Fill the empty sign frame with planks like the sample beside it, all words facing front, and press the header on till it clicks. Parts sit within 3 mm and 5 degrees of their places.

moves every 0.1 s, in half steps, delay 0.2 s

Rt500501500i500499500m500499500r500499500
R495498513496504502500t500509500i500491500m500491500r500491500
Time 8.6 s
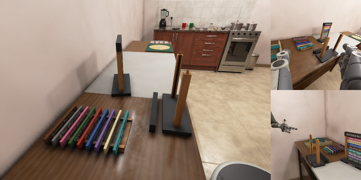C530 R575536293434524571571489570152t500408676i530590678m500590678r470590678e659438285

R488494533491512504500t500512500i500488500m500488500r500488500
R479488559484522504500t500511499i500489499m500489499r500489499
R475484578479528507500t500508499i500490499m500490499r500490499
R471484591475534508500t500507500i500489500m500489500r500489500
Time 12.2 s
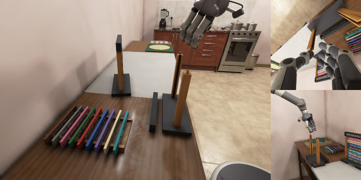C530 R558526401478593530418499443012t500482676i530516678m500516678r470516678e654418342

R486492528485542530500
R487490530483542531500
R485490530483540531500
R485488530482540529500
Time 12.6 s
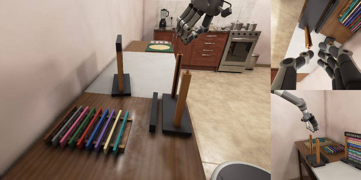C530 R554524407466590527407473475012t500482676i530516678m500516678r470516678e655418344

R486486532482540529500
R486484532483540531500
R486484532483540531500
R487486531482538529500
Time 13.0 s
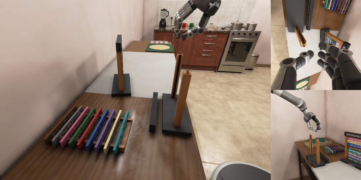C530 R550521414454585528414450509012t500482676i530516678m500516678r470516678e655418346

R488488529483536527500
R491490524487528521500
R492492517492520517500
R495494509496512510500
